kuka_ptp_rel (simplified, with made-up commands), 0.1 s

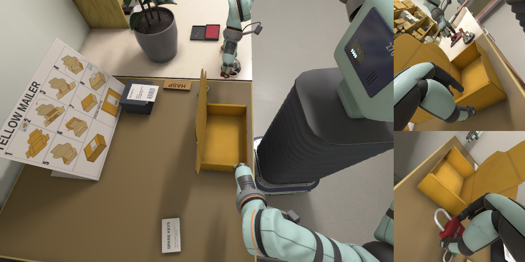R joints 92 72 -97 120 98 -36 7, 425 -138 123, 7 -4 -100, 37 93 -1, 21, tips 16 15 104, 14 59 106, 5 38 53. L joints 27 53 -6 101 132 -103 -20, 432 257 129, 3 -20 -98, -14 97 -20, 17, tips 12 -19 104, 13 -60 106, 5 -37 62. Torso joints 313. Base. Camera 520 371 680, 5 -44 -90, -100 4 -7

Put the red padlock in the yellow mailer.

R: PTP_REL {A1 0.38, A2 -3.78, A3 0.56, A4 -0.90, A5 -1.75, A6 -0.25, A7 2.57}
R: GRIP(6.0)
L: PTP_REL {A1 -0.06, A2 0.00, A3 0.02, A4 0.07, A5 -0.03, A6 0.02, A7 0.01}
L: GRIP(17.7)
